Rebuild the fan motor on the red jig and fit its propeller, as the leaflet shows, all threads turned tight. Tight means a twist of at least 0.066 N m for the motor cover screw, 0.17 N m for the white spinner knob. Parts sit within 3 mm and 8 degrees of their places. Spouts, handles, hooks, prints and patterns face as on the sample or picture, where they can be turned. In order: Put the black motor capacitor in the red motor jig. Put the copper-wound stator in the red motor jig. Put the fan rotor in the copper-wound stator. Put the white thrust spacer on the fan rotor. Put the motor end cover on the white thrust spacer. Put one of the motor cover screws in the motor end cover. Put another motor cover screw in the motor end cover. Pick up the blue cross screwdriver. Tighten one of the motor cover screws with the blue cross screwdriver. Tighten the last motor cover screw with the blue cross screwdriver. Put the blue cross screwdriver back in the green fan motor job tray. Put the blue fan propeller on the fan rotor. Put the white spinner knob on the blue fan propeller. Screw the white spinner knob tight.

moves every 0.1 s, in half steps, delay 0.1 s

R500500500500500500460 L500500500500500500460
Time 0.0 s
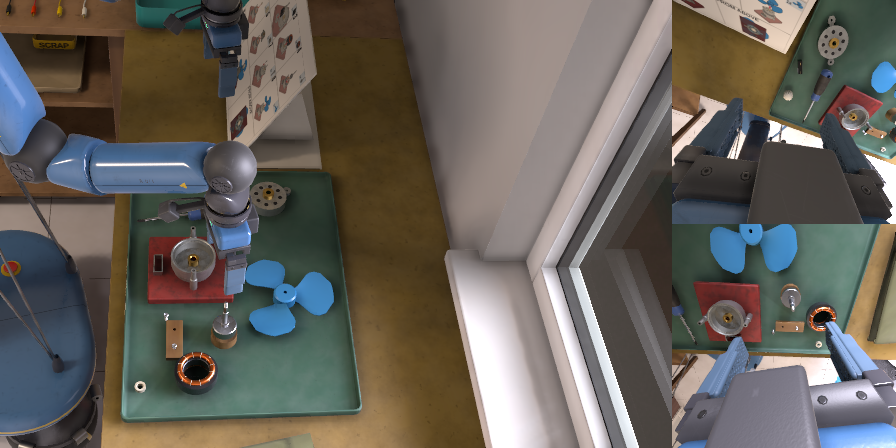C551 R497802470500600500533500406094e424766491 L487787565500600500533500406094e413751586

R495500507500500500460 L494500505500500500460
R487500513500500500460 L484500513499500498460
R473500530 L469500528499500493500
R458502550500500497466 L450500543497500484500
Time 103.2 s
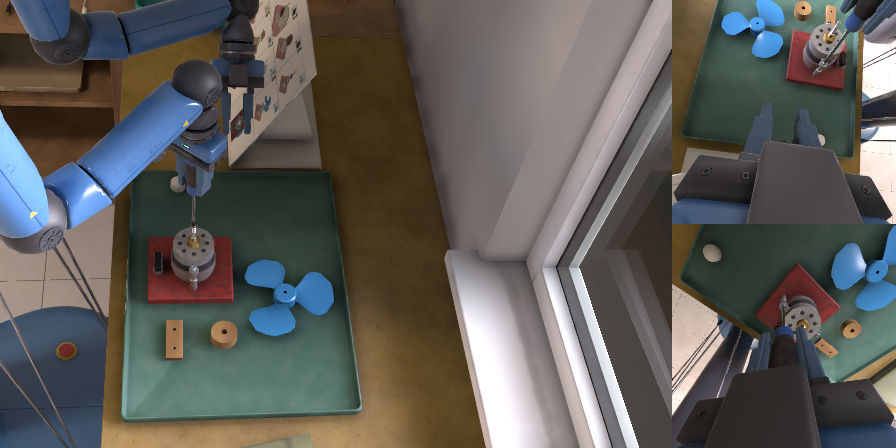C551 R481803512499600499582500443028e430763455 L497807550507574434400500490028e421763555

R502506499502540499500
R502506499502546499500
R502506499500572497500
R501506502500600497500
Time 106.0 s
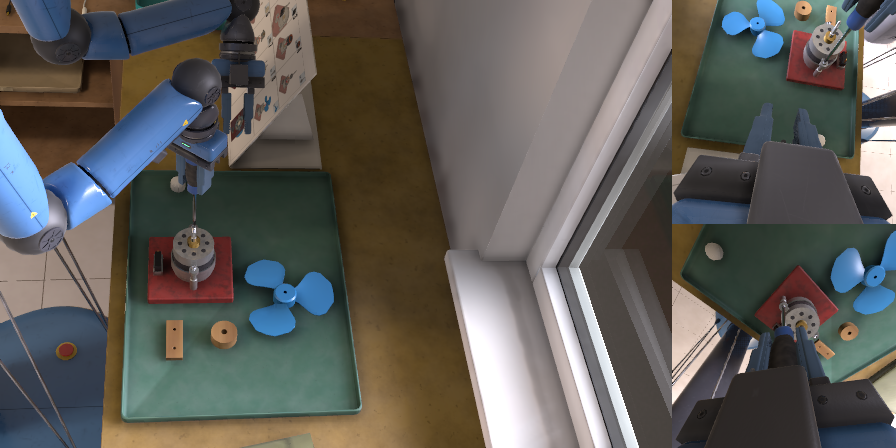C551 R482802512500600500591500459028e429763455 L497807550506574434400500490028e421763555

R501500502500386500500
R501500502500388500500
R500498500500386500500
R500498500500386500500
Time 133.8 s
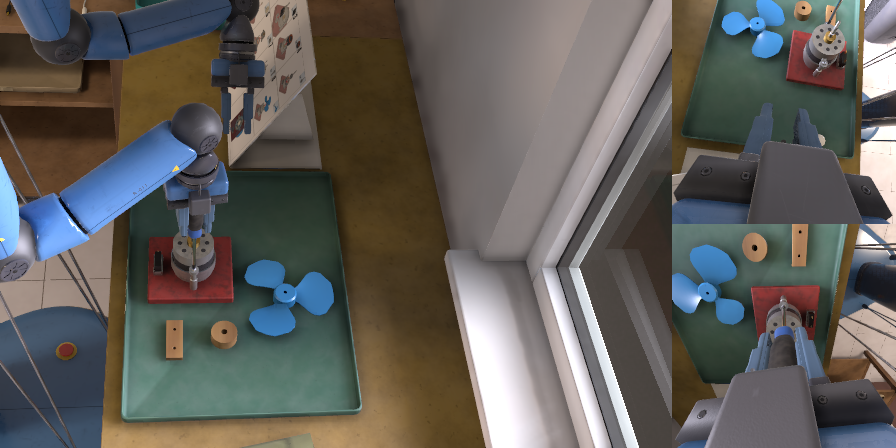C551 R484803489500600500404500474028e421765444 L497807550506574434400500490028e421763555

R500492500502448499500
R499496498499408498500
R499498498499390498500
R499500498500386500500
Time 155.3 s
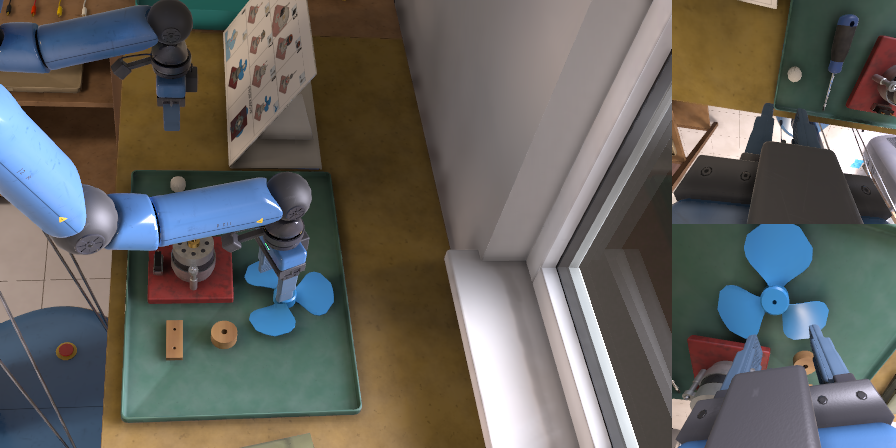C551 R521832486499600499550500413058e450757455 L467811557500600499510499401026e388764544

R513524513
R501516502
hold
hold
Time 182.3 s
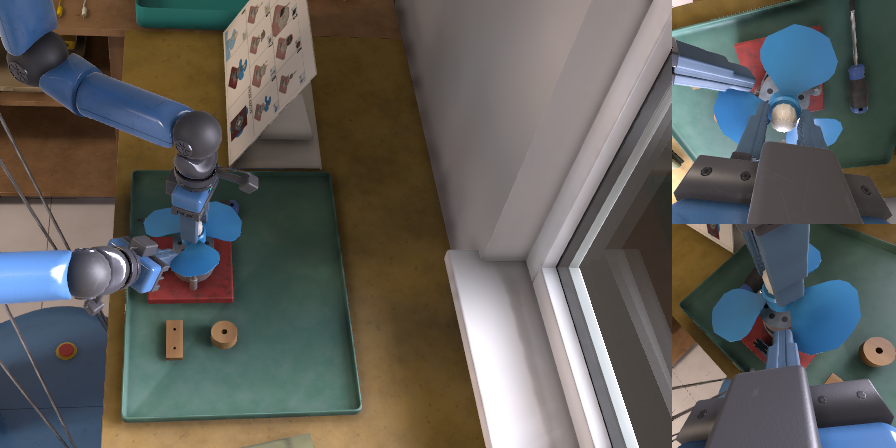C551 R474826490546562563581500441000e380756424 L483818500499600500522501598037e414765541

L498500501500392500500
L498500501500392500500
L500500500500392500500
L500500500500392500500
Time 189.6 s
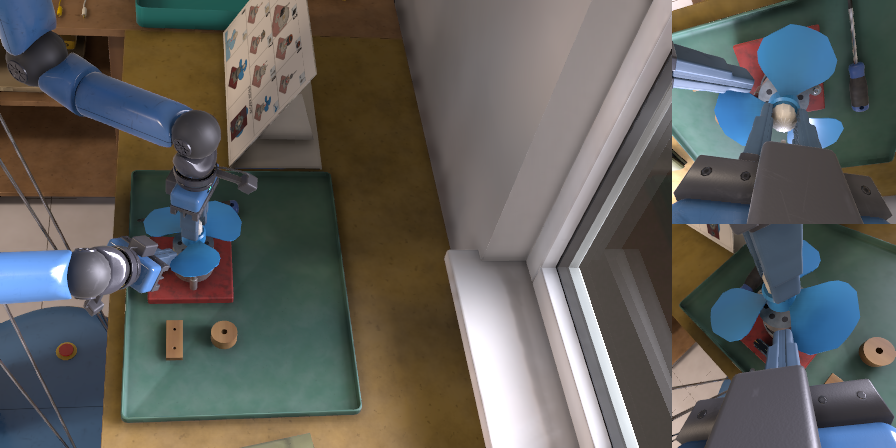C551 R474826490546562563581500441000e380756424 L482819501500600499529501596027e414765541

hold
hold
L500500500500492500500
L500500500500452500500
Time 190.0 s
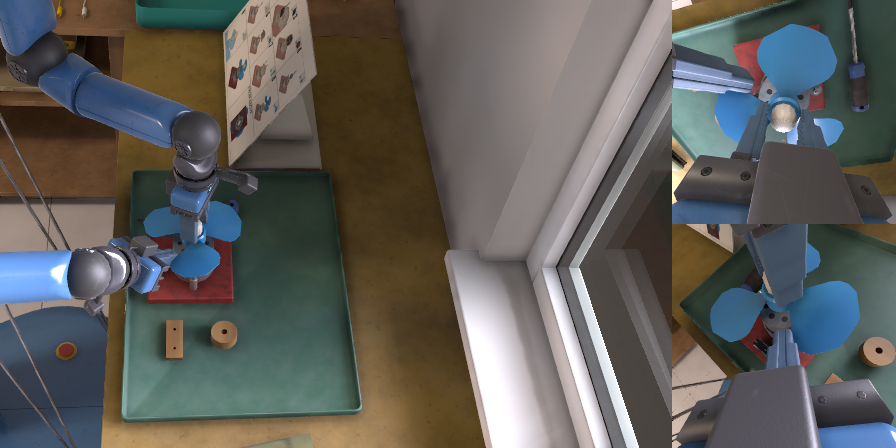C551 R474826490546562563581500441000e380756424 L483819500499600500528500596037e414765541

L500498500500412500500
L500498500500392500500
L500500500501388502500
L500500500501390502500
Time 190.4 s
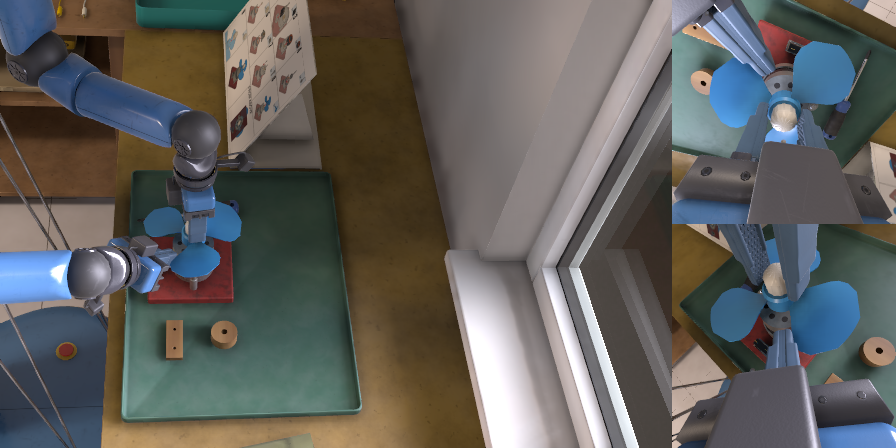C551 R474826490546562563581500441000e380756424 L483819500500600500463500593037e414765541

L500500500500390500500
L498500501500388500500
L500500500501388502500
L500500500501388502500
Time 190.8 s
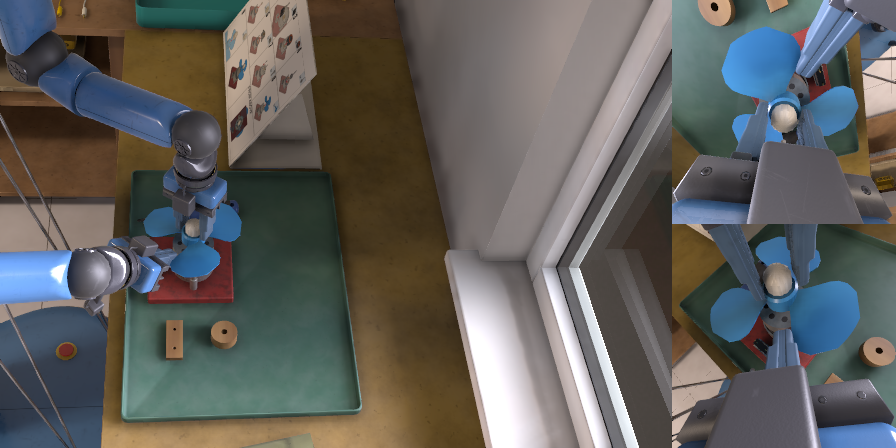C551 R474826490546562563581500441000e380756424 L482819501499600499406500533037e414765541

L500500500500388500500
L500500500500388500500
L500498500501388502500
L500498500501388502500
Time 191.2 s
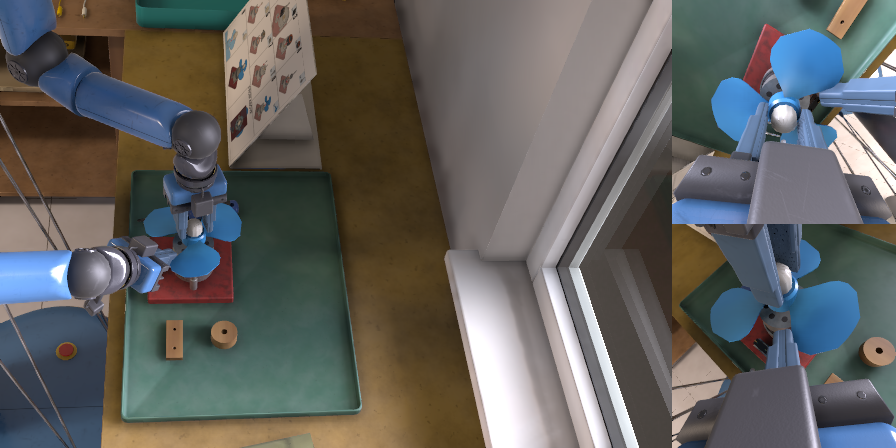C551 R474826490546562563581500441000e380756424 L483819500499600499413499450037e414765541

L499500498500390500500
L499500498500390500500
L500500500501388502500
L500500500501388502500
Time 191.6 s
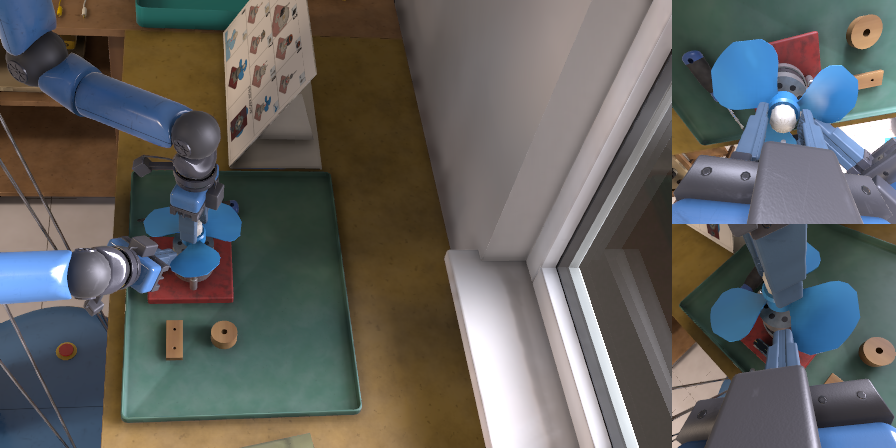C551 R474826490546562563581500441000e380756424 L482819500499600499481499402037e414765541

L500500500500388500500
L500500500500388500500
L498498501500388500500
L500498500501390502500
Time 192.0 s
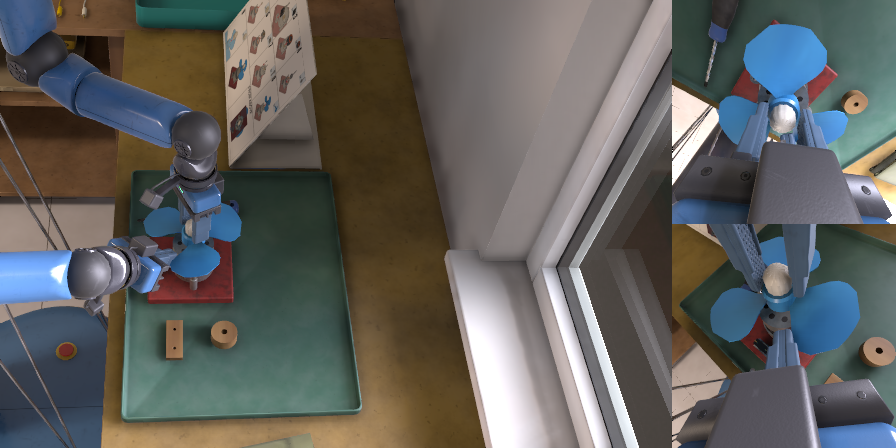C551 R474826490546562563581500441000e380756424 L483819500499600499562500421037e414765541

L500500500501398502500
L500500500500436500500
L500500500500478500500
hold
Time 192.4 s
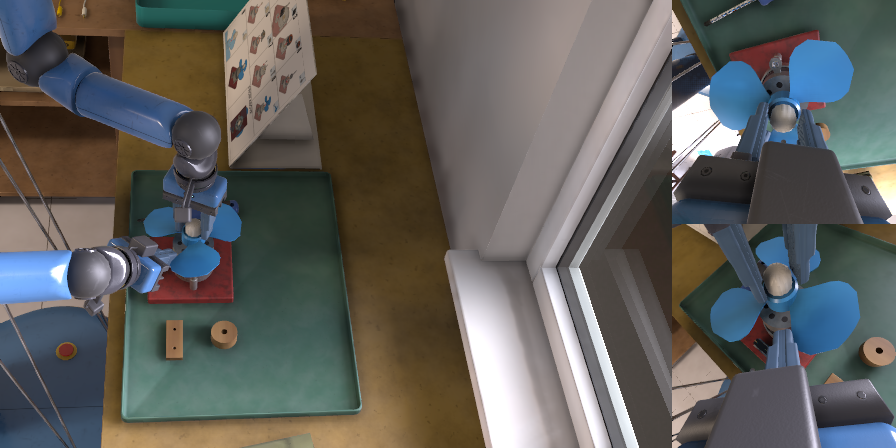C551 R474826490546562563581500441000e380756424 L482819500499600499595501470037e414765541

hold
L500500500500500500482
hold
hold
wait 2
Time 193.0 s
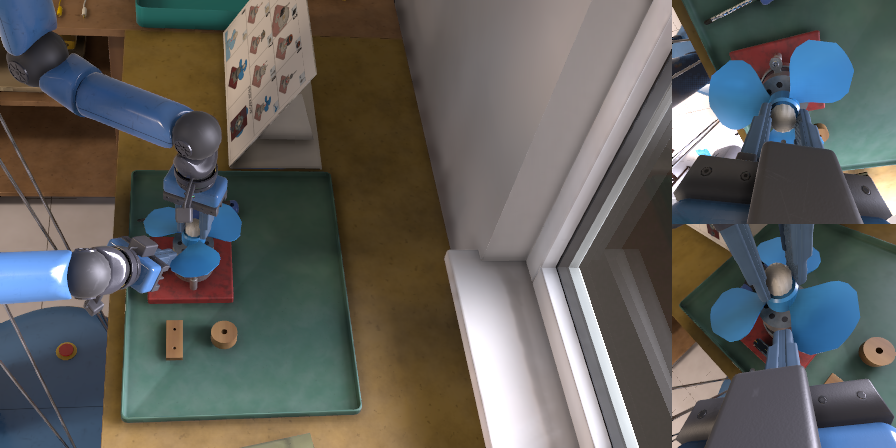C551 R474826490546562563581500441000e380756424 L482819500499600500596501470028e414765541

hold
L500500500500504500500
L500500500500526500500
L500500500499552498500
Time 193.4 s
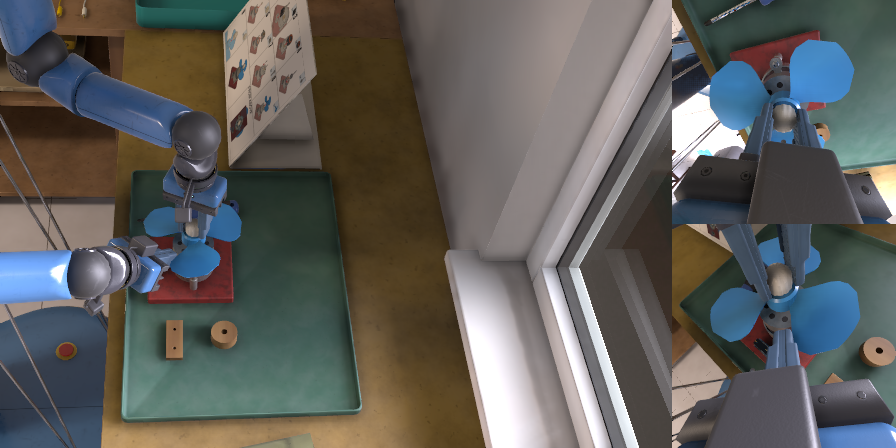C551 R474826490546562563581500441000e380756424 L482819500499600500594501467027e414765541

L500500500499562498500
L500500500500562500500
L500500500500562500500
L502500499500564500500
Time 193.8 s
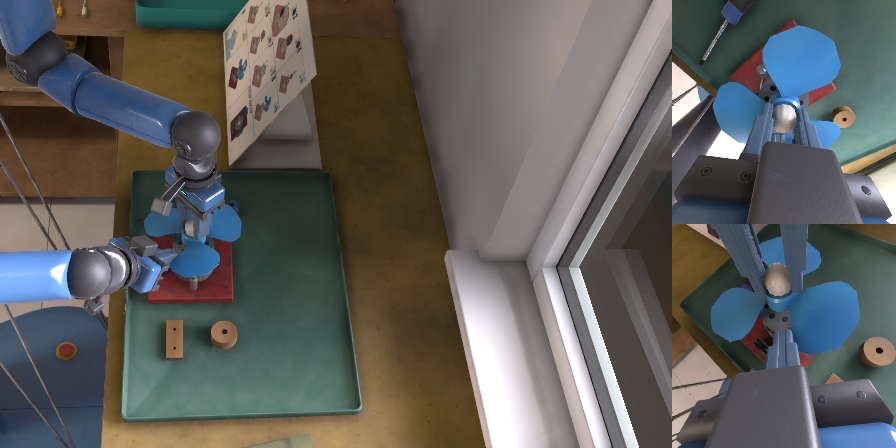C551 R473826490546562563581500441000e380756424 L482819500499600500569500428027e414765541

L502500499500562500500
L500500500499562498500
L500500500499564498500
L502500499500562500500
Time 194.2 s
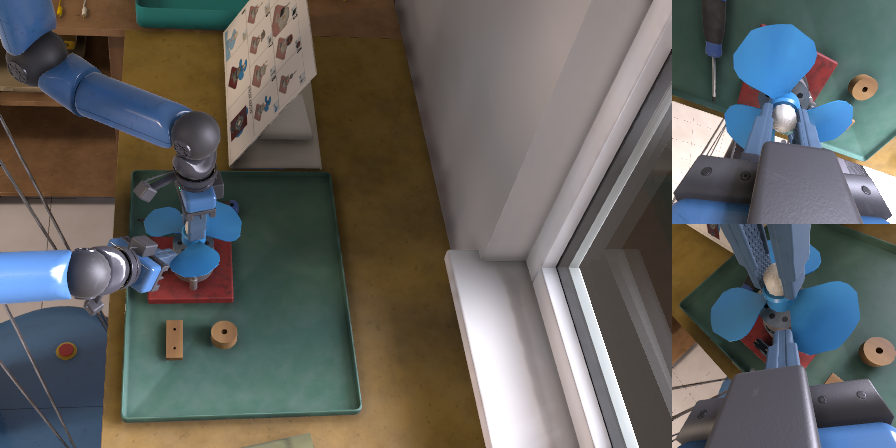C551 R473826490546562563581500441000e380756424 L482819500499600500528500404027e414765541

L502500499500562500500
L500498500499562498500
L500500500499562498500
L502500499498564501500
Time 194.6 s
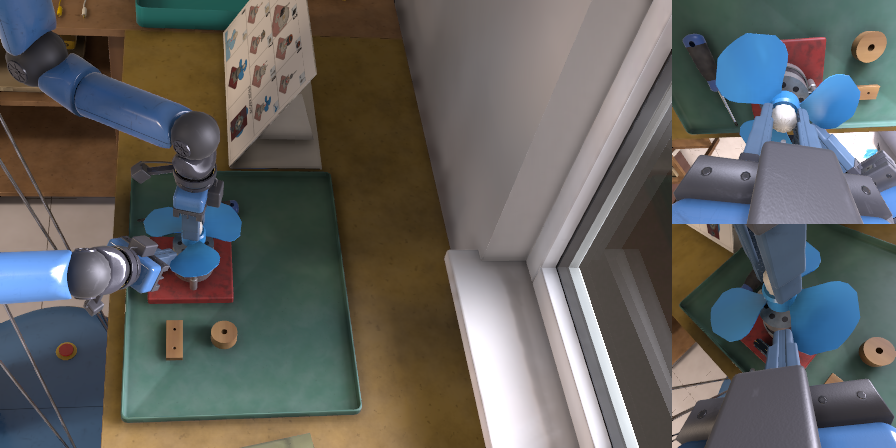C551 R474826490546562564581500441000e380756424 L482819501500600500480500402027e414765541

L502500499498564501500
L500498500499562498500
L500498500499562498500
L500498500500560500500
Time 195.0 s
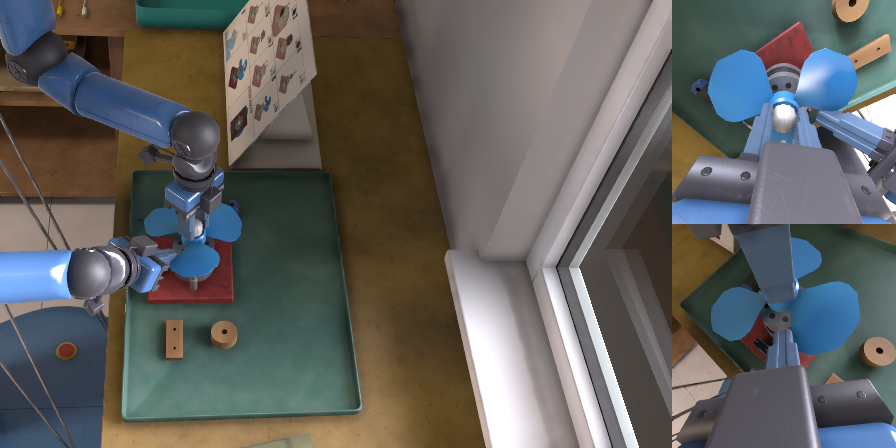C551 R473826490546562564581500441000e380756424 L482819500500600500437500422027e414765541

L500498500500546500500
R500500500500500500500 L500500500500500500500
hold
hold
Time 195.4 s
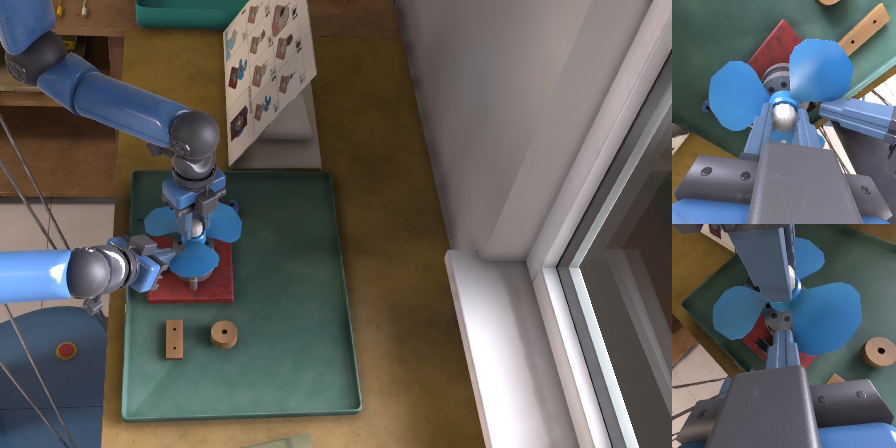C551 R473826490546562564581500442000e380756424 L482819501500600500424500435027e414765541

hold
hold
L502500499500504500500
L502500499500522500500
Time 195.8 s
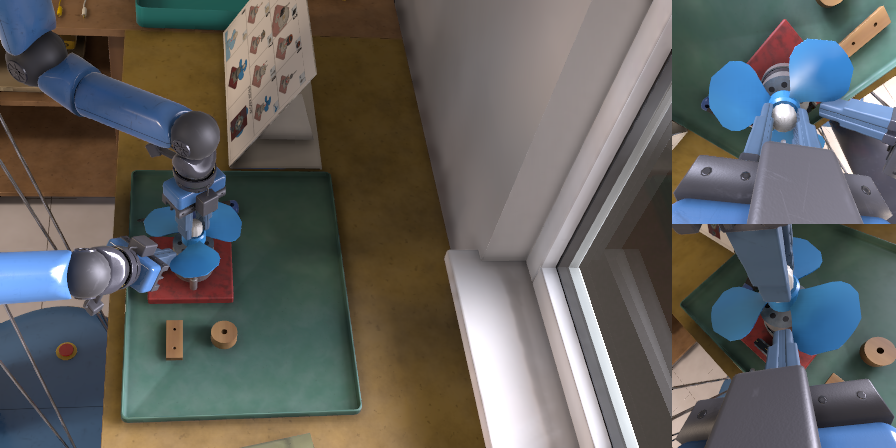C551 R473826490546562564581500441000e380756424 L482819501500600500424500435027e414765541

L502500499500538500500
L500500500500530500500
hold
hold
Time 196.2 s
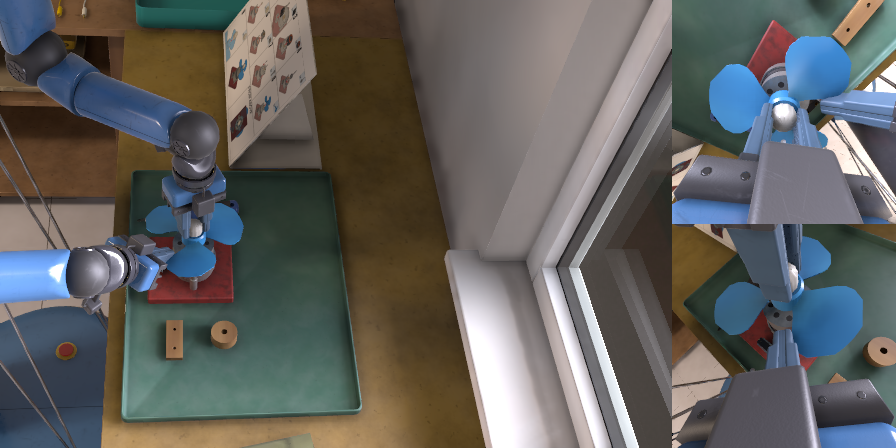C551 R472826491545562564582500442000e380756424 L482819501500600500414500449027e414765541

L500500500500492500500
L500500500500482500500
L502500499500476500500
L502500499500476500500
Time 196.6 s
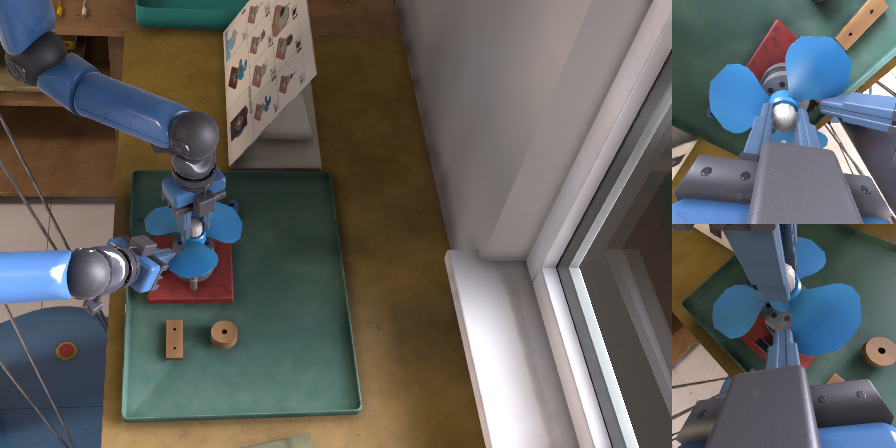C551 R473826490546562564581500442000e380756424 L482819501500600500419500442027e414765542

L502500499500486500500
hold
hold
L502500499500498500518
hold
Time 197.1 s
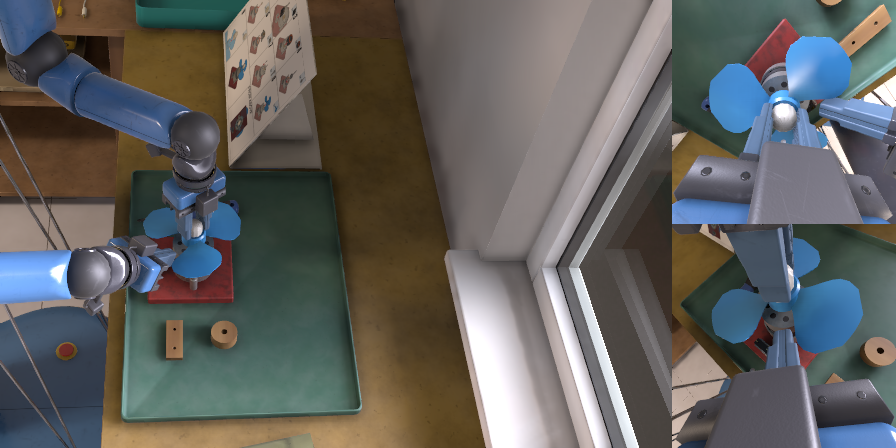C551 R473826490546562564581500441000e380756424 L482819501500600500424500435027e414765541

hold
hold
hold
hold
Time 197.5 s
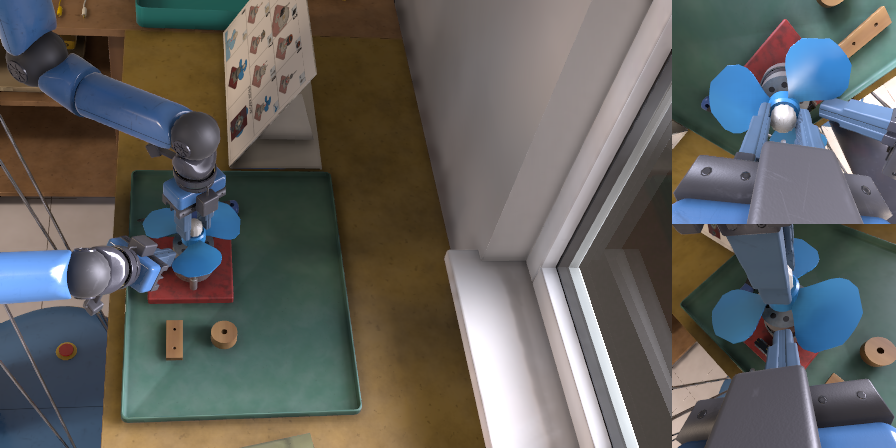C551 R473826490546562564581500441000e380756424 L482819500500600500425500434040e414765541

R496494495 L498494501
R490488490 L498482501
R481478482 L498464507
R474468475 L498442520499496498500
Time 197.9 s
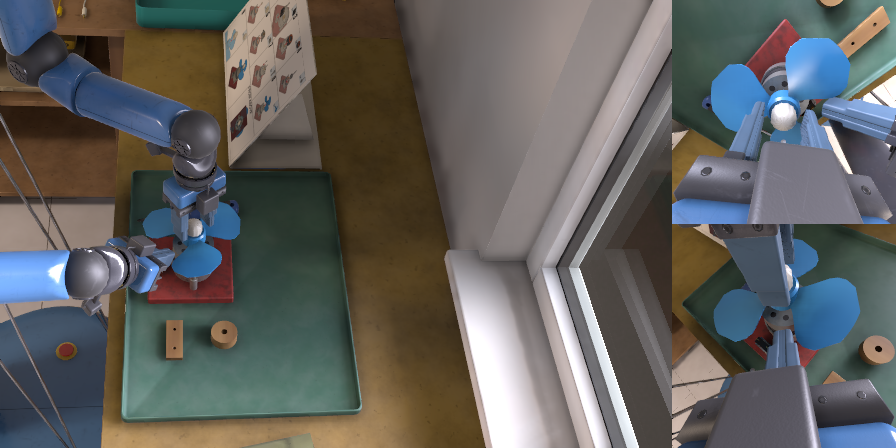C551 R472825489546562564581500441000e378756424 L482817501499600500425500434045e414765541

R471460467 L496444539500490500500
R470452460 L492462560500482500500
R473452463 L492480563500482500500
R481466477 L494490546500486500500
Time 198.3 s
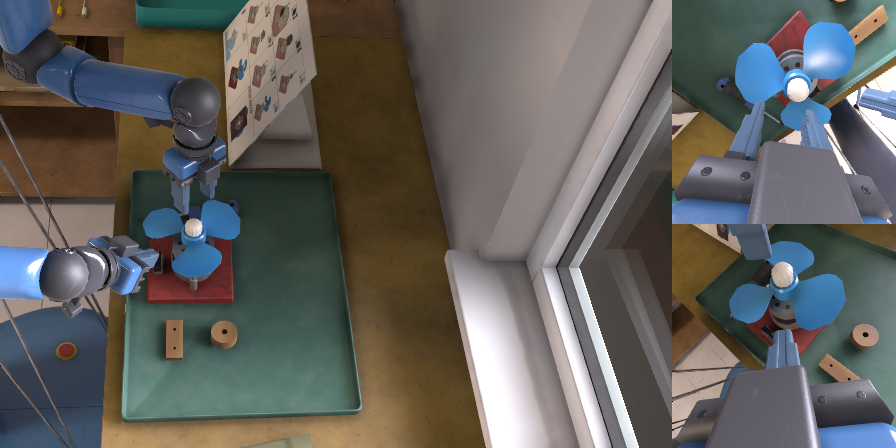C551 R466816482546562564581500441000e366750430 L482806509500600500430500428045e411765544

R490482488 L497496525
R498494494
hold
R502500499
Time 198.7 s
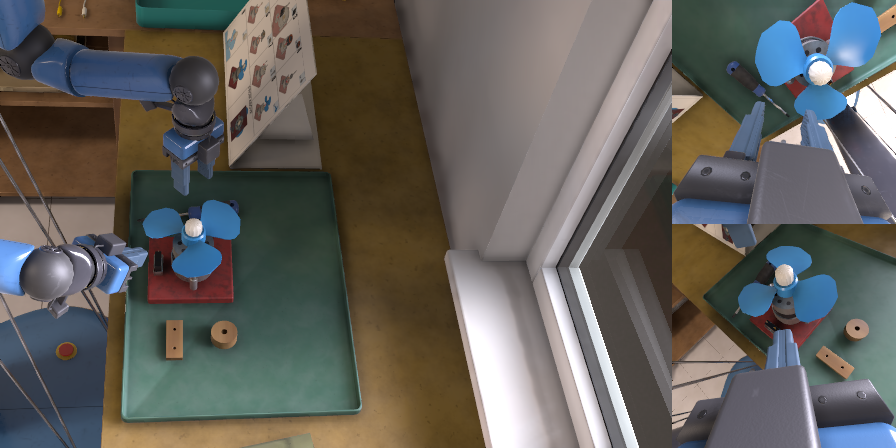C551 R463811478546562564581500441000e361747437 L481805516500600499435500424045e409765545

L500500500
R498498501500500500530
hold
R500500500
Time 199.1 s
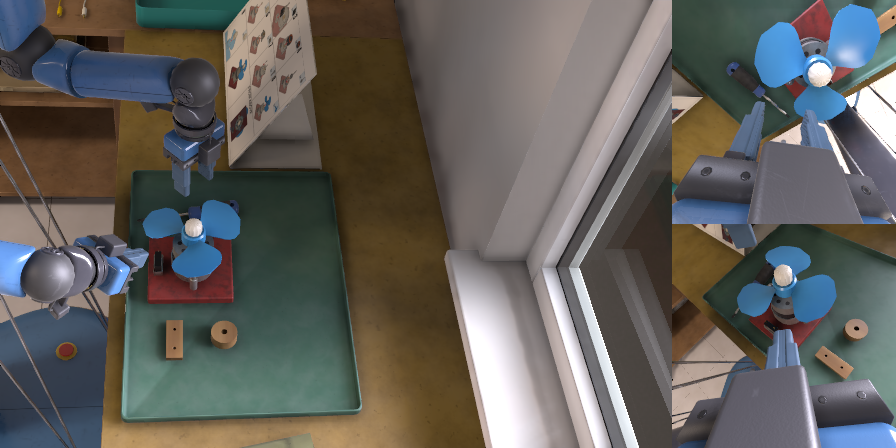C551 R463811478546562564581500442000e361747437 L481805515500600500435500424045e409765545

hold
hold
hold
hold
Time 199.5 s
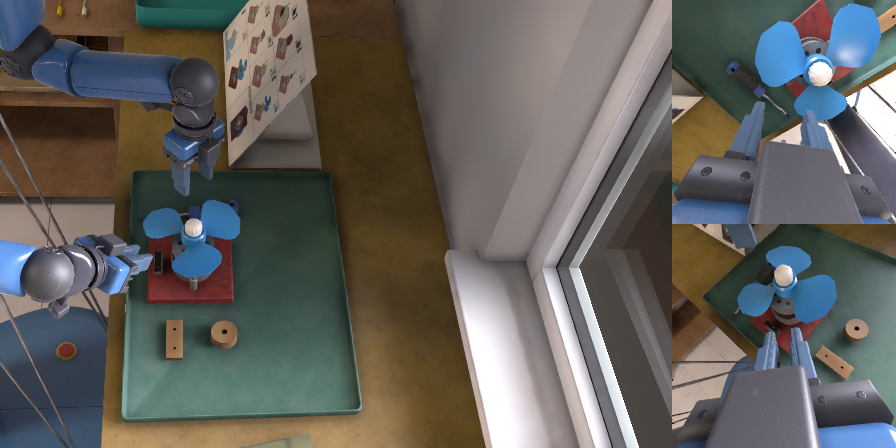C551 R463811478546562564581500442025e361747437 L481805515500600500435500424045e409765545

hold
hold
hold
hold
